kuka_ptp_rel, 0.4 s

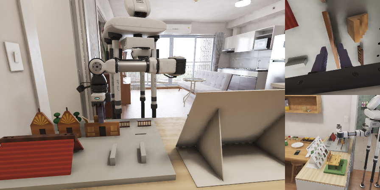R joints -13 89 89 110 -89 -91 9, 592 -314 105, 0 0 -100, -96 27 1, 26. Torso joints 681. Base. Camera 1195 -348 344, -91 34 -23, 35 94 -1

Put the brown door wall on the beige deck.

PTP_REL {A1 0.18, A2 -0.96, A3 2.56, A4 -0.08, A5 1.76, A6 2.10, A7 -0.17}
